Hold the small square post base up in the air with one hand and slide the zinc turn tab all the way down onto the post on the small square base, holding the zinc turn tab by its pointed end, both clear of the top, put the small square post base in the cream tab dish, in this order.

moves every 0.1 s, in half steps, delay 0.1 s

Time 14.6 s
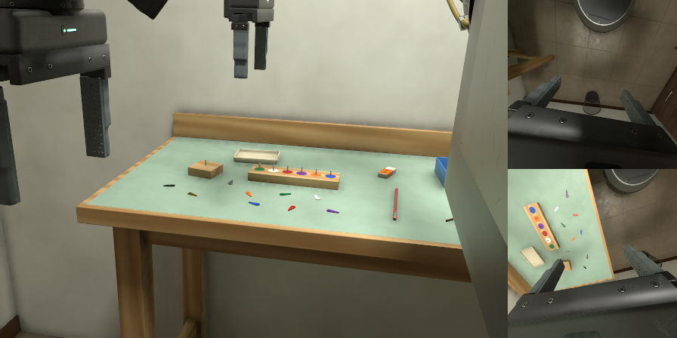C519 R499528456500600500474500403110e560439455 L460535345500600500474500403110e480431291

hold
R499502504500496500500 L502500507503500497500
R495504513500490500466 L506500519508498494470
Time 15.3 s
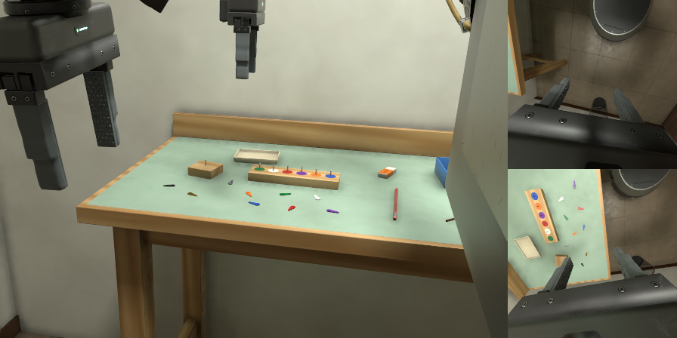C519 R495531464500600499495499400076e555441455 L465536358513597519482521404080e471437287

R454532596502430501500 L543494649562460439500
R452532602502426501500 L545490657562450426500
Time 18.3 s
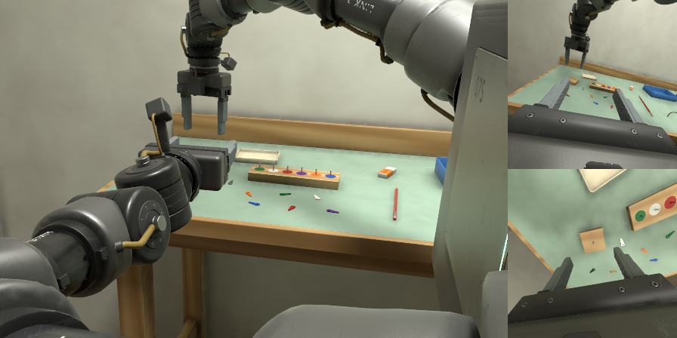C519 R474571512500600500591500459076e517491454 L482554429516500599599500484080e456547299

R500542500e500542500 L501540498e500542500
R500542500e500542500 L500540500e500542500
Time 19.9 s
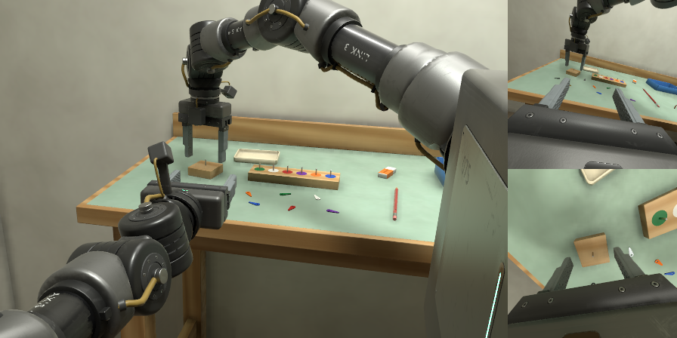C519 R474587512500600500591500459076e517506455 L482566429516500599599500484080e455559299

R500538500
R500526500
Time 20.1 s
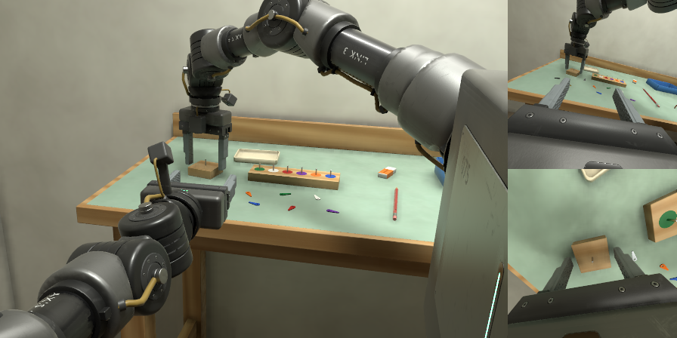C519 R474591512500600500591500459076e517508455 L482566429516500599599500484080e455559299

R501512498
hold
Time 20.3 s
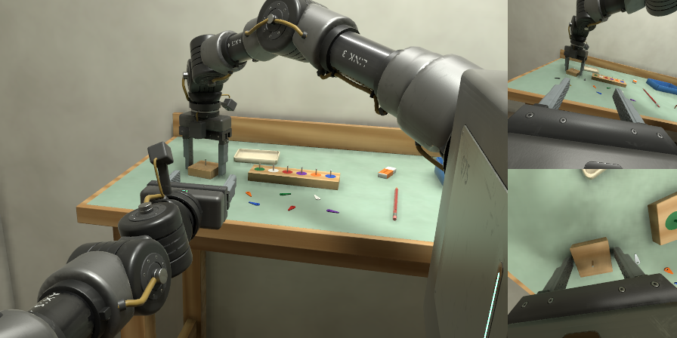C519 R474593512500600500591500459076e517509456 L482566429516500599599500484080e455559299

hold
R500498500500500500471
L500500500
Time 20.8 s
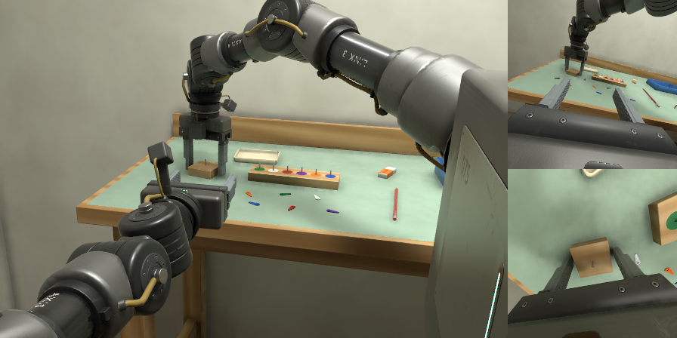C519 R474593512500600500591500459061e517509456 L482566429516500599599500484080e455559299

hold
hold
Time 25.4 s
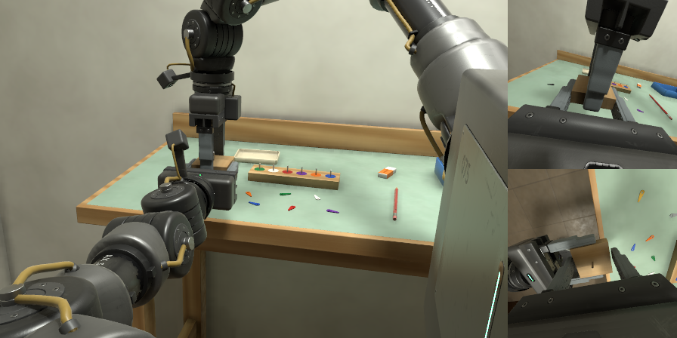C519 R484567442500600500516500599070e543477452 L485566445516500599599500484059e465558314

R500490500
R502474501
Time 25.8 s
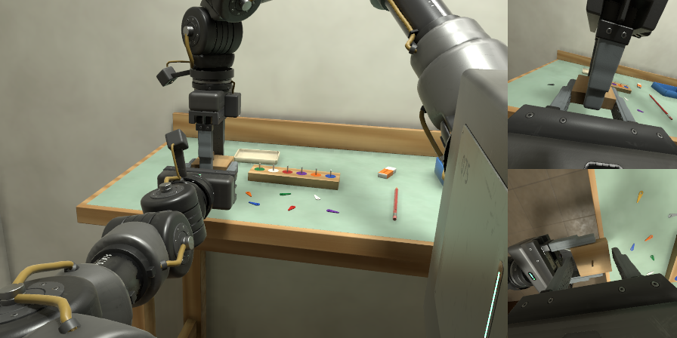C519 R484564442500600500516500599070e544475451 L485566445516500599599500484059e465558314

R503454522500488500500
R504472554500472500500
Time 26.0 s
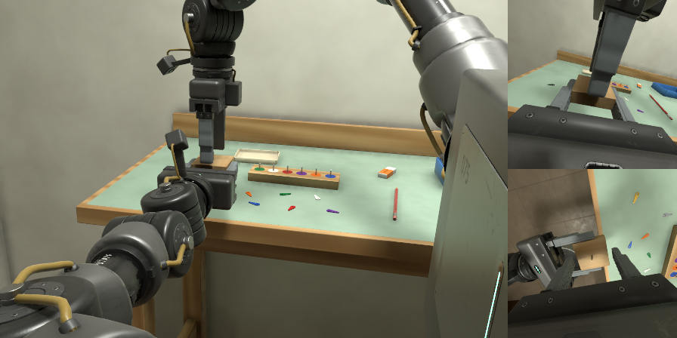C519 R484558443500600500515500599070e546473449 L485566445516500599599500484059e465558314

R509492590501448498460
R511500620501422498460
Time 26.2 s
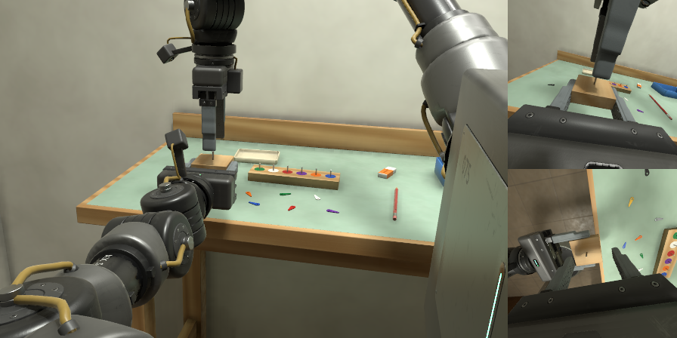C519 R485556449500600500504500600070e547472449 L485566445516500599599500484059e465558314

R514506641501404498460
R514514649500394500460
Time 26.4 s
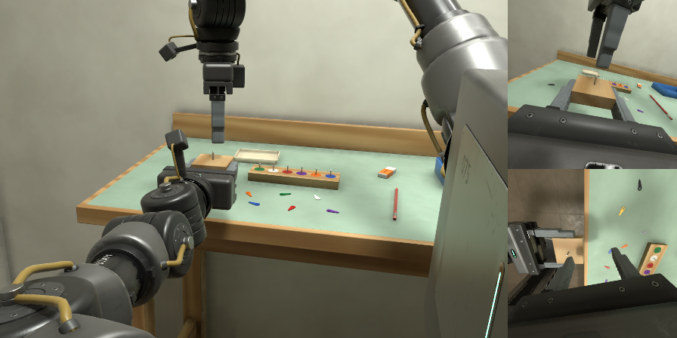C519 R486556461501600500476501597054e547473449 L485566445516500599599500484059e465558314

R516536649502390501466
R514568649502388501500e462548523
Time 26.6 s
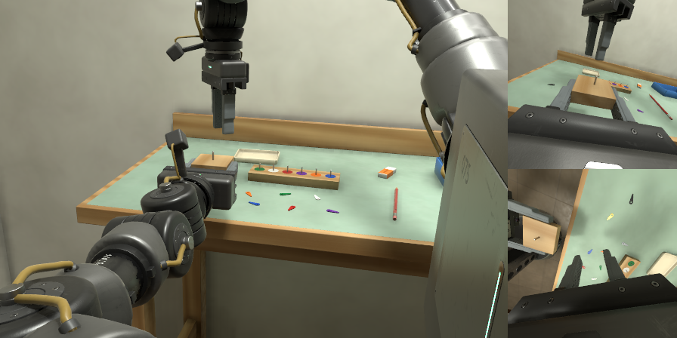C519 R487558475501600499443501582025e544474450 L485566445516500599599500484059e465558314

R512598629504398499500e459564532
R511614603504412499500e463572538
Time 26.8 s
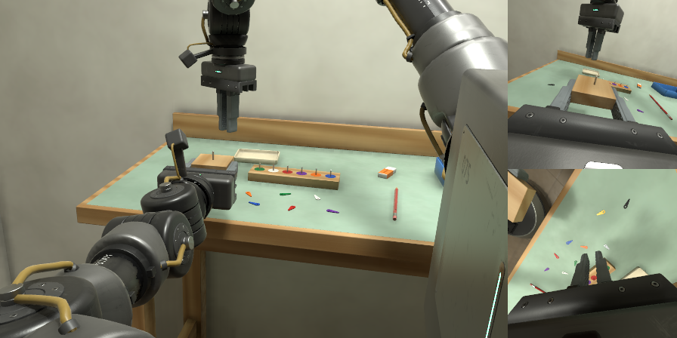C519 R489565489501600500418501557013e540481453 L485566445516500599599500484059e465558314

R507612566502438501500
R504602531502466501500
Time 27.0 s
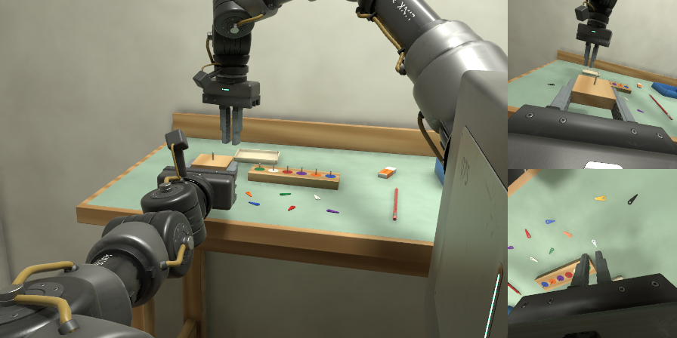C519 R490576499501600501405501532013e537487457 L485566445516500599599500484059e465558314

R501580509502486501500
R499550497
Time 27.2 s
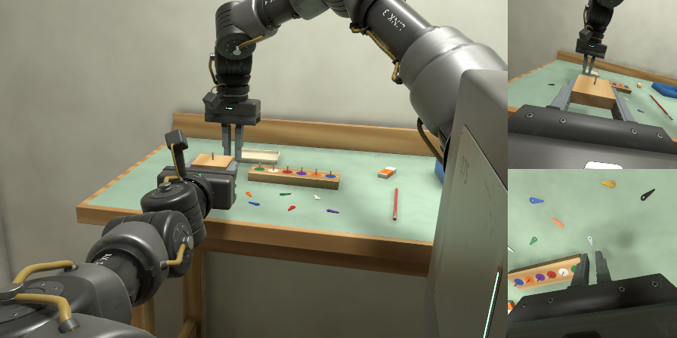C519 R490586501501600501403501523013e536492459 L485566445516500599599500484059e465558314

R499522497
hold
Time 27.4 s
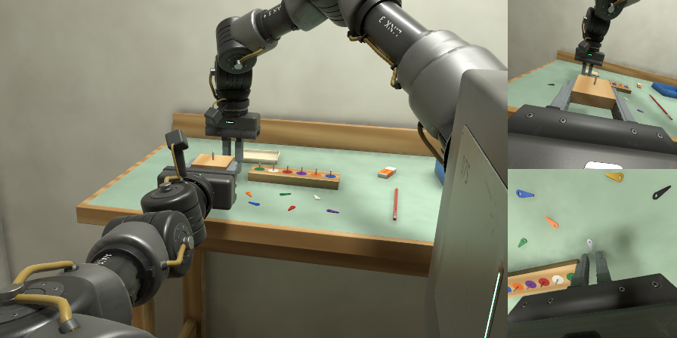C519 R490590501501600501402501522013e535493459 L485566445516500599599500484059e465558314

hold
hold
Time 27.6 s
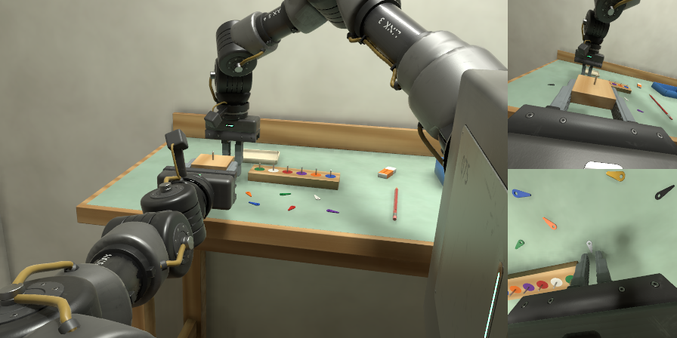C519 R490590501501600502402500522013e535493459 L485566445516500599599500484059e465558314

R500502500500498500500
R500508500500496500500
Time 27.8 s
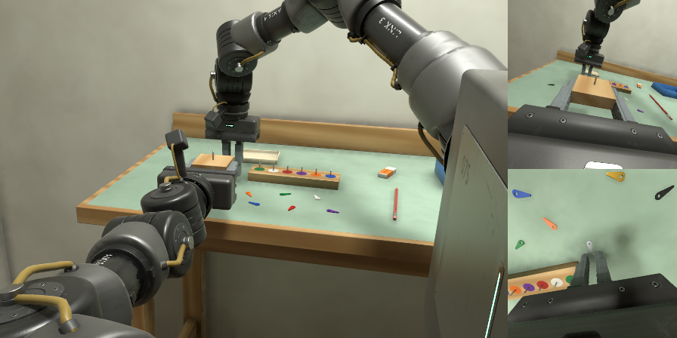C519 R490590501501600502402500522013e535493459 L485566445516500599599500484059e465558314

R500514500
R500516500
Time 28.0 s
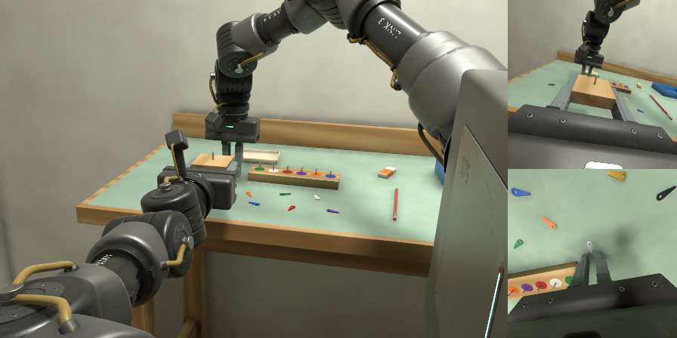C519 R490591501501600502402500521013e535493460 L485566445516500599599500484059e465558314

R500514500
R500512500
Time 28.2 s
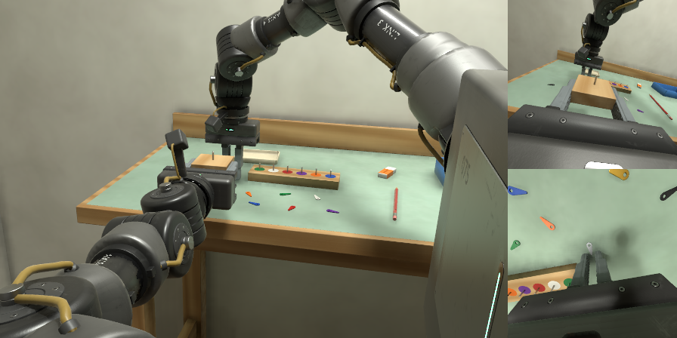C519 R490593501501600502402500520013e535495460 L485566445516500599599500484059e465558314

R501506498
hold
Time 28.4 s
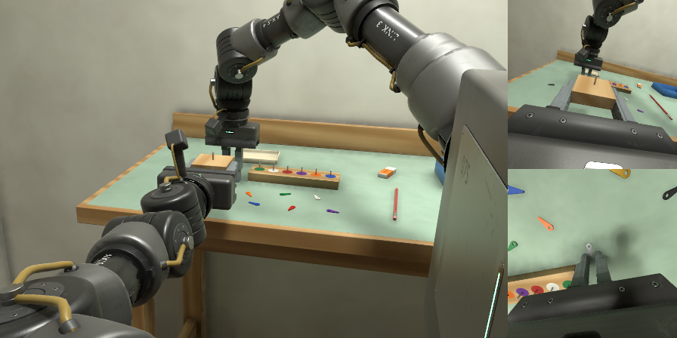C519 R490594501501600502402500520013e535495460 L485566445516500599599500484059e465558314

hold
R501502498500500500494
hold
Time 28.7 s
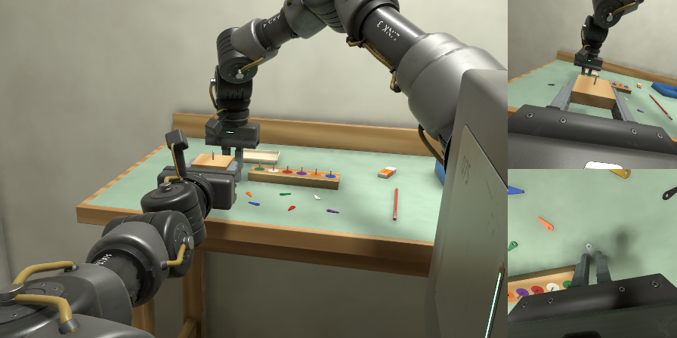C519 R490594501500600502402500521013e535495460 L485566445516500599599500484059e465558314

hold
R500502500500500500497
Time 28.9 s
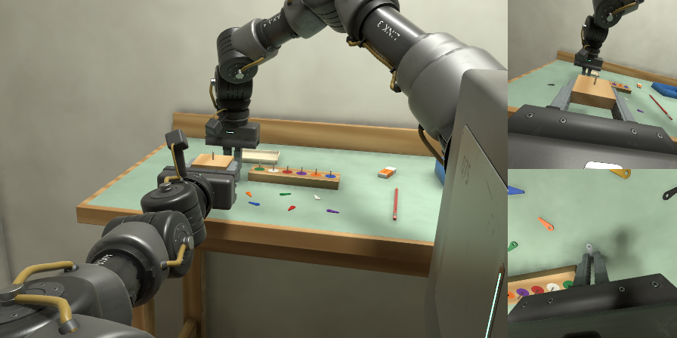C519 R490594501500600502402500521005e535495460 L485566445516500599599500484059e465558314

hold
L500500500
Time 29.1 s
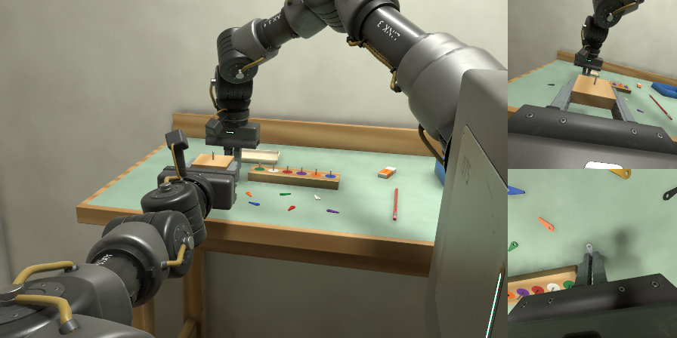C519 R490594501500600502402500521004e535495460 L485566445516500599599500484059e465558314

R500502500500500500509
hold
hold
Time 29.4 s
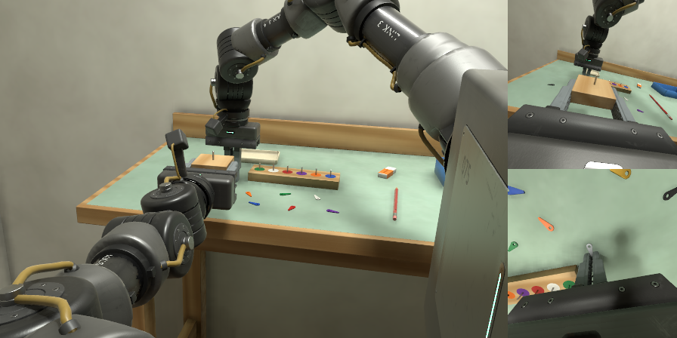C519 R490594501500600502402500520004e535495460 L485566445516500599599500484059e465558314

hold
hold
R500482500500500500506
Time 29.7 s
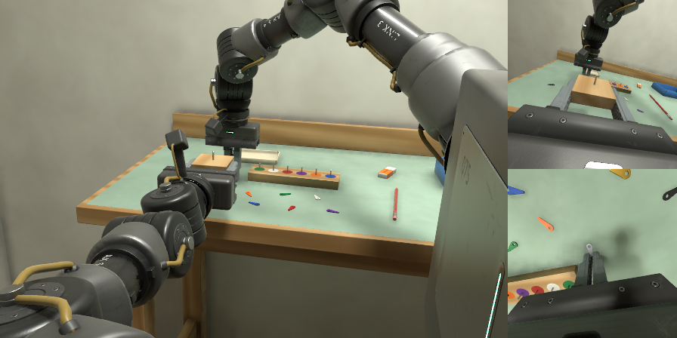C519 R490594501500600502402500520005e535495460 L485566445516500599599500484059e465558314

R501456498
R499416496500506500500
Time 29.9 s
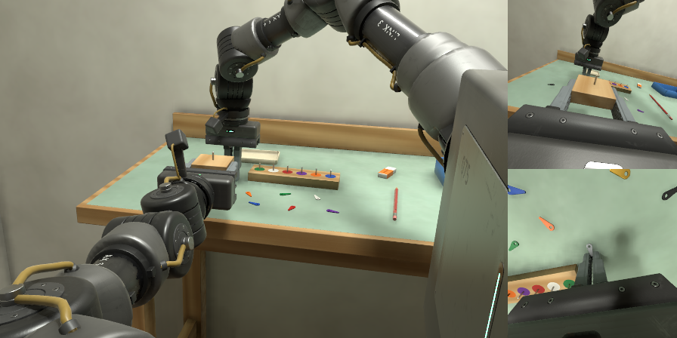C519 R490591501500600502402500520005e536493459 L485566445516500599599500484059e465558314

R501388485500516500500
R499366460500540500500
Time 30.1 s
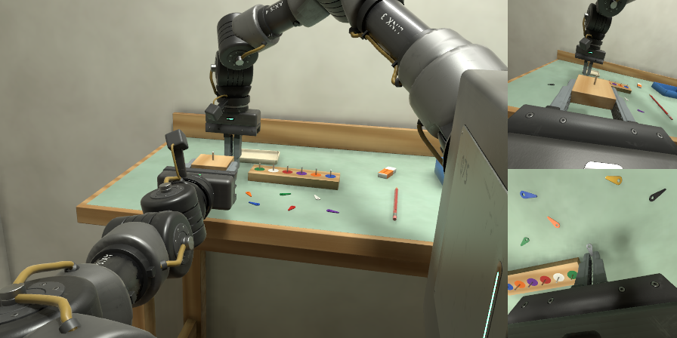C519 R490580500500600502403500525005e537487457 L485566445516500599599500484059e465558314

R500368428500564500500e533426461
R500384390499588497500e545436469
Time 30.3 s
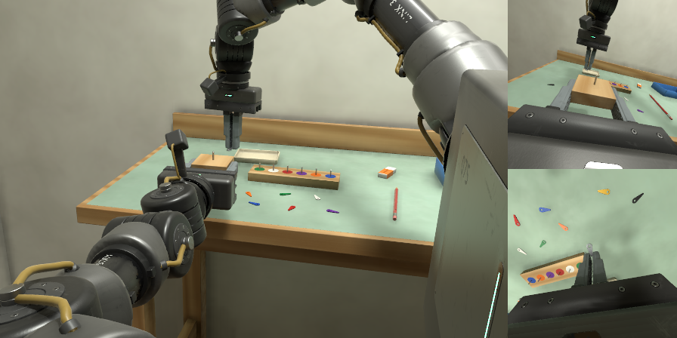C519 R490568494500600502410499543005e540480453 L485566445516500599599500484059e465558314

R501410365499604497500e549454481
R502446355499608497500
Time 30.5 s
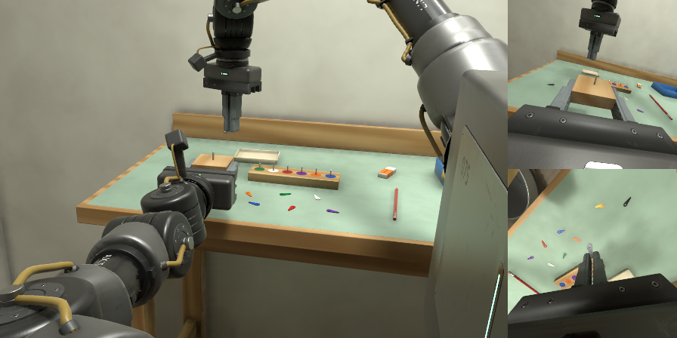C519 R490558482501600502429499570004e546475451 L485566445516500599599500484059e465558314

R500478354498608499500
R500496354498602499500
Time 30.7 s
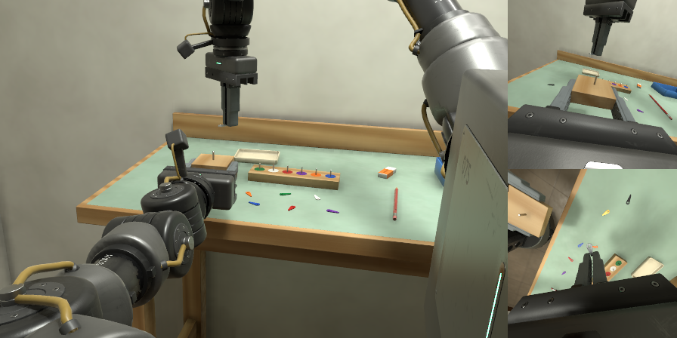C519 R490555468501600502459499591004e549473450 L485566445516500599599500484059e465558314

R499502358498598499500
R500502379498576499500
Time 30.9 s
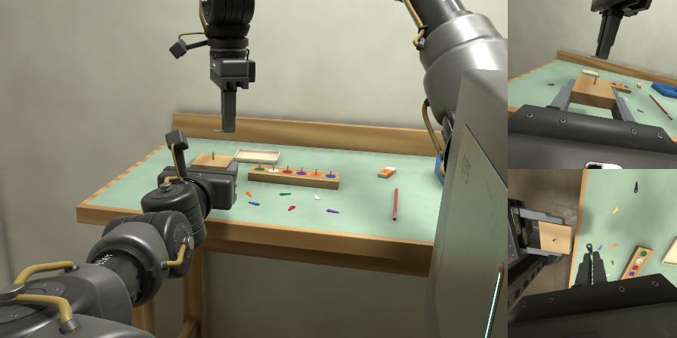C519 R490555454502600501491499600004e551472450 L485566445516500599599500484059e465558314

R501506407497554501500
R501512443497528501500
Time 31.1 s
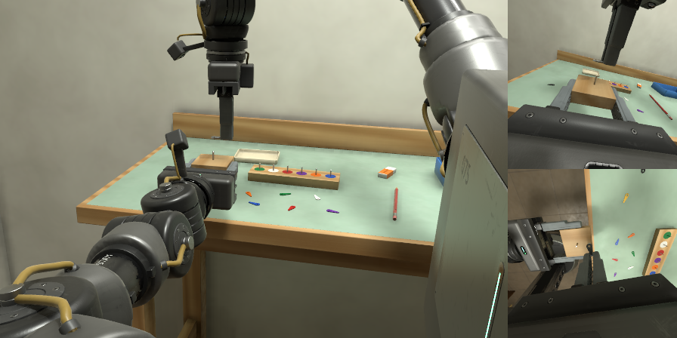C519 R490555444502600501510499599004e550472450 L485566445516500599599500484059e465558314

R500514475498512499500
R498512493
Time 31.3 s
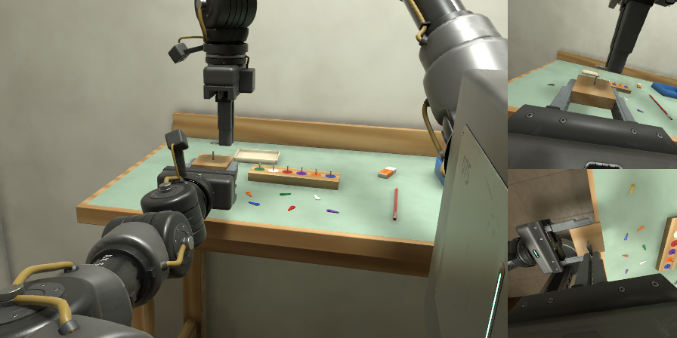C519 R490557441502600500515500599004e550473450 L485566445516500599599500484059e465558314

hold
R499504497
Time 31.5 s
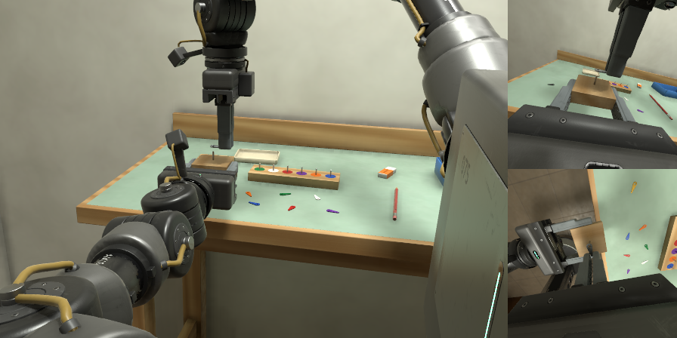C519 R490557441502600500516500599004e549473450 L485566445516500599599500484059e465558314

hold
hold
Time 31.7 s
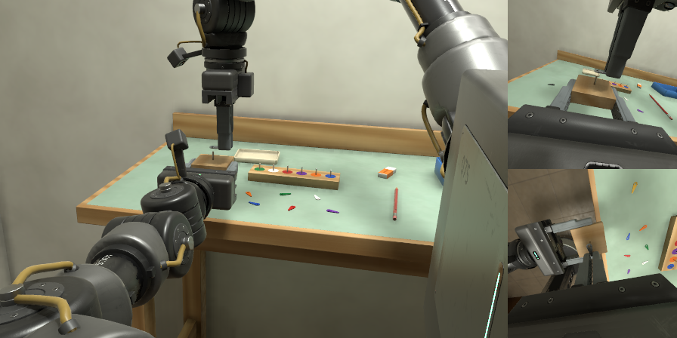C519 R490558441502600500516500599004e549473450 L485566445516500599599500484059e465558314

hold
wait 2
R502502501
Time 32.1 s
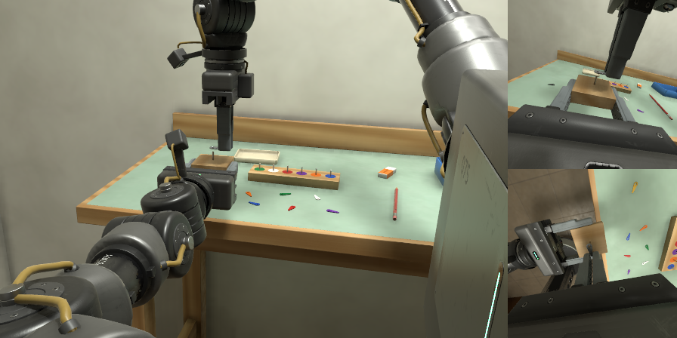C519 R490558441502600500515500599004e549473451 L485566445516500599599500484059e465558314

R502506501
R502508501
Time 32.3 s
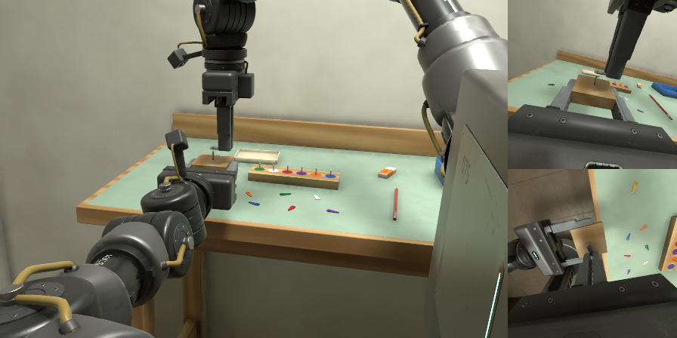C519 R490558441502600500515500599004e549473451 L485566445516500599599500484059e465558314

R500508500
R501506498
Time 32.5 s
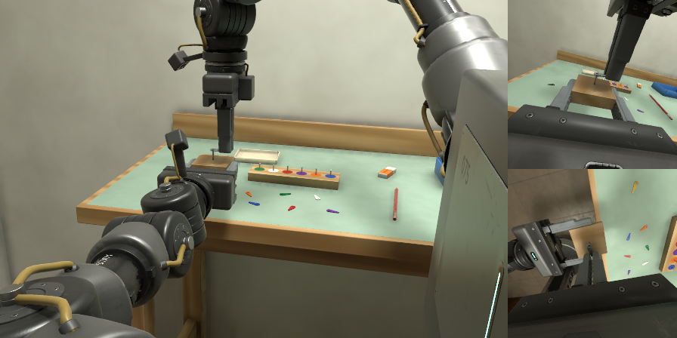C519 R490559441502600500515500599004e549474451 L485566445516500599599500484059e465558314

R501504498
hold
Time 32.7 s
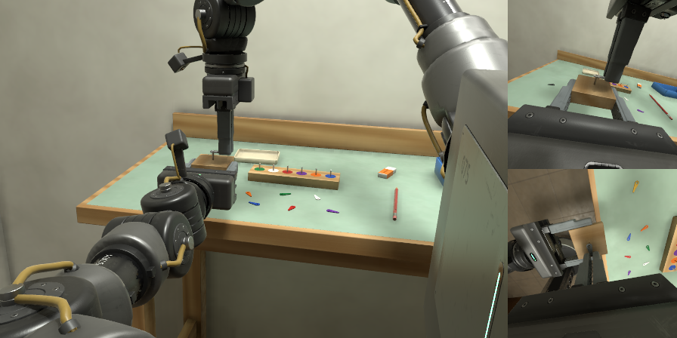C519 R490559441502600500515500599004e549474451 L485566445516500599599500484059e465558314

R500500500
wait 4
R500504500
R500508500
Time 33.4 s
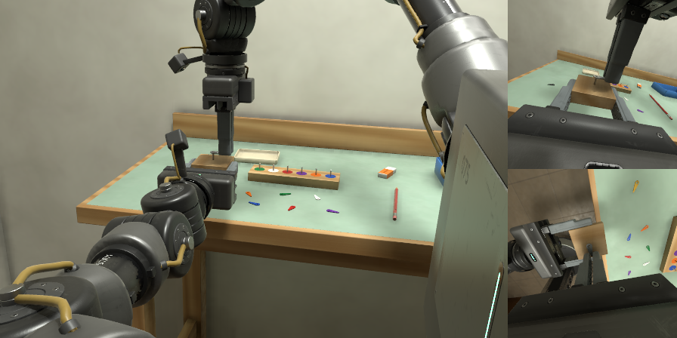C519 R490560441502600500515500599004e549474451 L485566445516500599599500484059e465558314

R500512500
R500512500
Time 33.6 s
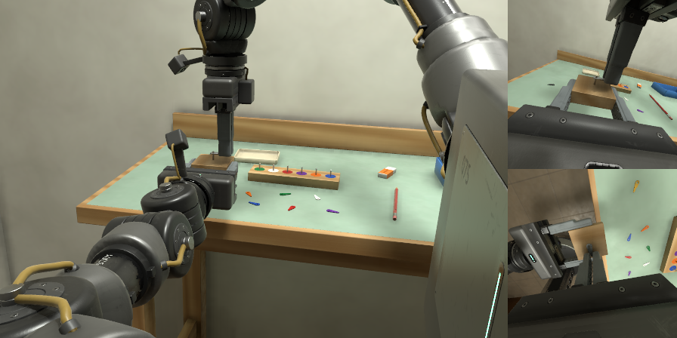C519 R490561441502600500515500599004e548475452 L485566445516500599599500484059e465558314

R501512498
R501510498
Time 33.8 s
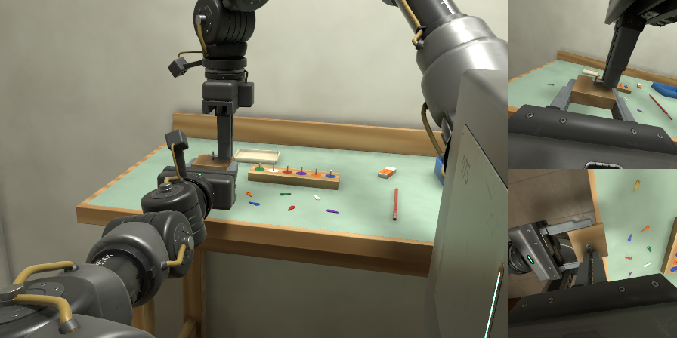C519 R490562441502600500515500599004e548475452 L485566445516500599599500484059e465558314

hold
hold
